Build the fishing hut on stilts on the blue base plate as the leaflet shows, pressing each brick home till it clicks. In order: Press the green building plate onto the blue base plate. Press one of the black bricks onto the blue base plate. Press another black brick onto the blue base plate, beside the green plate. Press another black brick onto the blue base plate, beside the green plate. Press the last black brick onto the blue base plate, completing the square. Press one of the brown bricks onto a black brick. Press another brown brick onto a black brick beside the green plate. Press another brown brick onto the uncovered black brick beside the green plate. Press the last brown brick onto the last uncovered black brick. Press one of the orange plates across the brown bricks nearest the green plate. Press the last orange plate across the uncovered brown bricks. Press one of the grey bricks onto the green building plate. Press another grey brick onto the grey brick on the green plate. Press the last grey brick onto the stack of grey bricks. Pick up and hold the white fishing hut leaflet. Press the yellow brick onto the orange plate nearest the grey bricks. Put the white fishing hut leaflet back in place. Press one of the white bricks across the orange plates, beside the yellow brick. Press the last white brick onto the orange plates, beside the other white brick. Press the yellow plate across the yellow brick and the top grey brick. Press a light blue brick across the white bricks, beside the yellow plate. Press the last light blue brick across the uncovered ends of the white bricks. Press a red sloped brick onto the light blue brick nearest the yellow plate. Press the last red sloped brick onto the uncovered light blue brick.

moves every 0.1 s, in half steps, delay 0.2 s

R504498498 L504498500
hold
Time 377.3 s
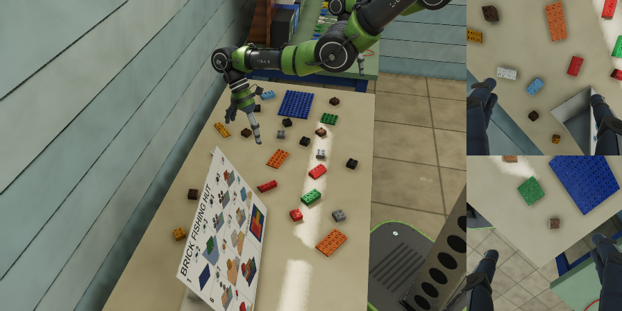C543 R605696593500600500438500579126t500425646i512574647m488574647e655610552 L501696495500600500562500421126t500575645i512426647m488426647e563613469

hold
hold
L502496498
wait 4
R502498500502500502500t500501500i500499500m500499500 L502498500500500502500t500499500i500501500m500501500
R496496504506494508500t500509500i500491500m500491500 L500496506504496510500t500491500i500509500m500509500
R490494510512488516500t500512500i500488500m500488500 L498494512512490518500t500488500i500512500m500512500
R484486514524474526500t500511500i500489500m500489500 L500484520522480534500t500489500i500511500m500511500
R482476514535462536500t500510499i500490499m500490499 L508472524533468546500t500489500i500511500m500511500
R490460508543446537500t500511500i500489500m500489500 L528456526541454551500t500489500i500511500m500511500
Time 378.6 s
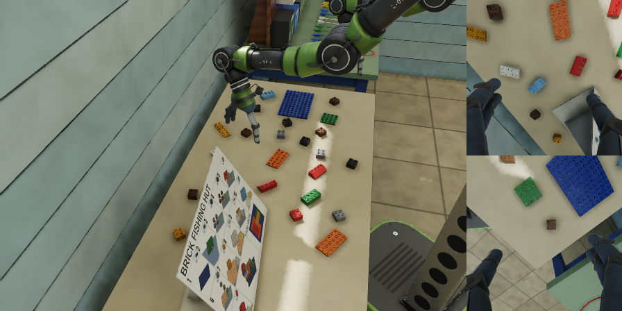C543 R604696594494600505435493575111t500435646i512563647m488563647e658614548 L500696496493600504564507424112t500565646i512436647m488436647e569617467

R500448498546434533500t500511500i500489500m500489500 L546444521547442547500t500489500i500511500m500511500
R512438488542422519500t500512500i500488500m500488500 L562436519546428531500t500489500i500511500m500511500
R516436484534416504500t500511497i500489496m500489496 L570434519546420513500t500489500i500511500m500511500
R512436488528414488500t500511492i500489491m500489491 L566438523542416495500t500489500i500511500m500511500
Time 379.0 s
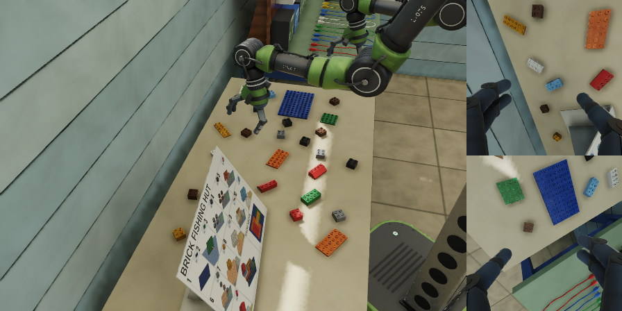C543 R601689596468592522419461544085t500448646i512551647m488551647e672625534 L504688501461590520576544451086t500552646i512449647m488449647e591628455

R502440492524412476500t500512487i500489487m500489487 L560442525538416481500t500489500i500511500m500511500
R494438496518414468500t500506499i500497500m500497500 L550442529534416472500t500489500i500512500m500512500
R490436498513414462500t500501497i500499497m500499497 L546438531529416464500t500496499i500503499m500503499
R488430498509416460500t500502499i500498499m500498499 L546434533525418458500t500488497i500509498m500509498
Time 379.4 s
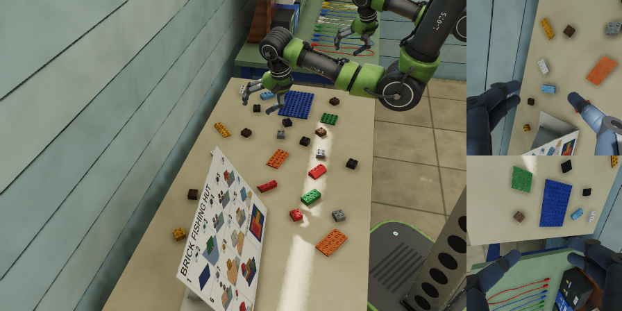C543 R602677594463591519407465489055t500463636i512535637m488535637e675626529 L516677505452586518588547507060t500539646i512462647m488462647e601630450

R488426498505416458500t500510495i500491495m500491495 L548430533519418454500t500497500i500502500m500502500
R488420498499422458500t500502497i500500499m500500499 L553424535513420452500t500490498i500508499m500508499
R488420496495428462500t500505498i500497499m500497499 L555418537505420450500t500502501i500500501m500500501
R488426498494438468500t500496497i500502497m500502497 L559414539499422454500
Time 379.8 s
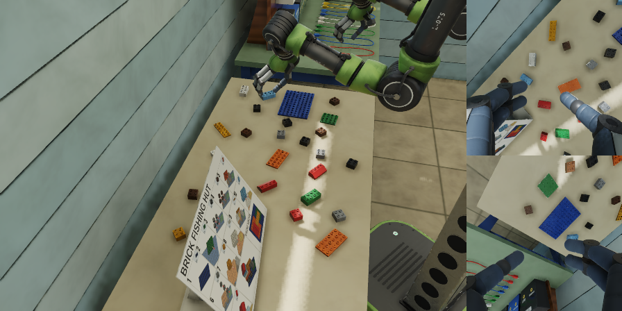C543 R600665593480598509420489441045t500469635i512531635m488531635e668624532 L524665511468594511580521557044t500530645i512469646m488469646e599630452

R490438498494448476500t500501499i500499499m500499499 L559414539495426460500
R494454498496462484500t500497498i500502498m500502498 L555424535496436470500
R498470498496474490500t500498499 L546436531498446478500
R500484498498486496500 L534454522500458486500
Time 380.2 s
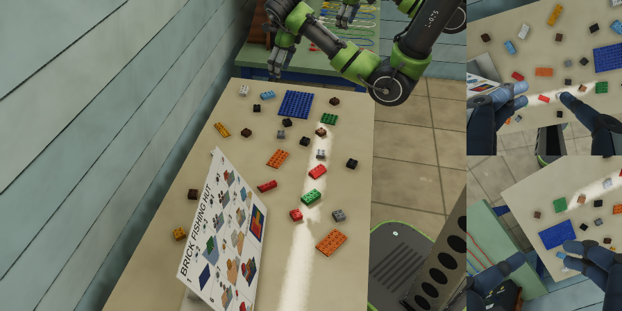C543 R598652593497600501446499416047t500468632i512532634m488532634e661620534 L534650518491600501548503588045t500531645i512470647m488470647e595629456

L524470514502472492500
L514484508502484496500
hold
hold
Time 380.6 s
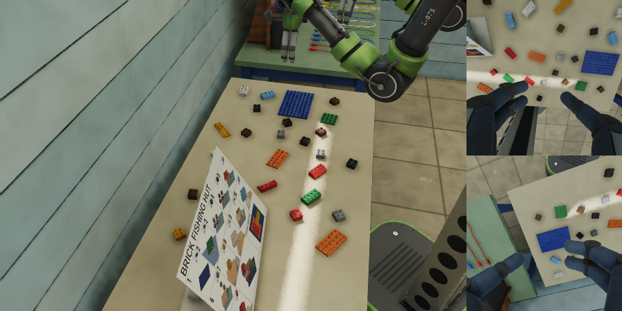C543 R598650593500600499454500411050t500466631i512533633m488533633e660620535 L540643522500600500526500597045t500532645i512470647m488470647e594628458

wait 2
L502498498
R506498498 L504498496
L504496496
R506498498
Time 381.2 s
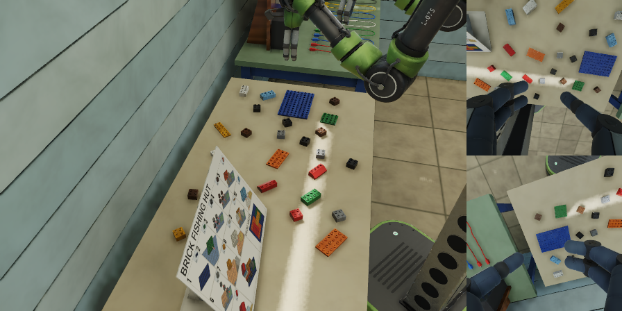C543 R598650593500600500454500411050t500466631i512533633m488533633e660620535 L540642523500600500524500597045t500532645i512470647m488470647e595628458

hold
hold
hold
B502504504
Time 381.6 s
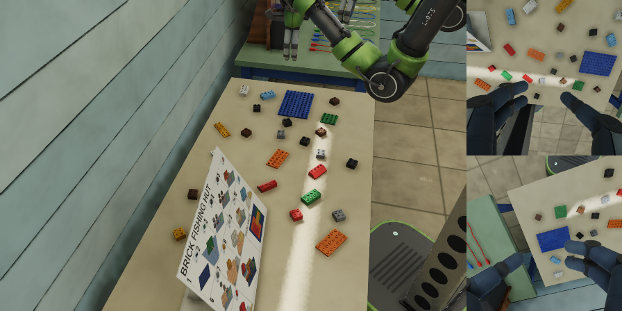C543 R598650593500600500454500411050t500466631i512533633m488533633e661620534 L540642522500600500524500597045t500532645i512470647m488470647e595628457

B507513514
B512523524
B513526526
B509518518
